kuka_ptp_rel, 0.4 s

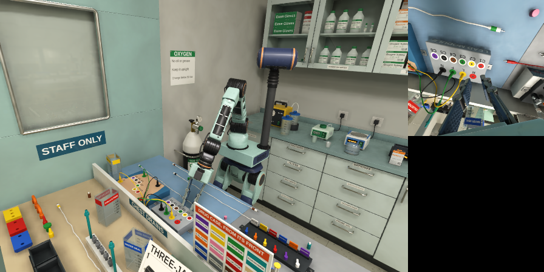R joints -27 36 -8 99 -20 23 12, 627 165 970, 43 -6 -90, -38 89 -24, 28. Torso joints 400. Base. Camera 1200 776 1621, -68 -64 -36, -69 72 3

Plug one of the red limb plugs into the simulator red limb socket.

PTP_REL {A1 3.86, A2 3.87, A3 8.27, A4 -8.94, A5 -0.15, A6 12.04, A7 -14.36}
